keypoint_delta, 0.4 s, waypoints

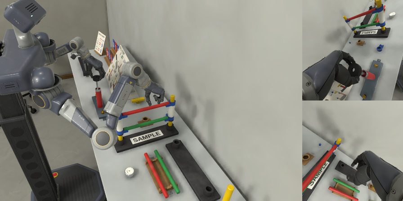R 31 668 905, -1 100 0, 93 0 37, 17, tips 15 24 124, 15 70 125, 6 44 74, -10 40 66, -22 39 59. L -334 753 1284, -1 100 0, -97 -1 25, 42, tips 15 -17 124, 24 -74 126, 6 -75 125, -10 -43 56, -22 -42 51. Base. Camera 1012, 1 59 81, 100 -2 0

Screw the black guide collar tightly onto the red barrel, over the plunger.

R500500499505500503496500500t499499500i501499500m500500500r500500500l500500499 L498524501516501496488500504t502481496i499509499m500509498r500501500l500500500 B500500500
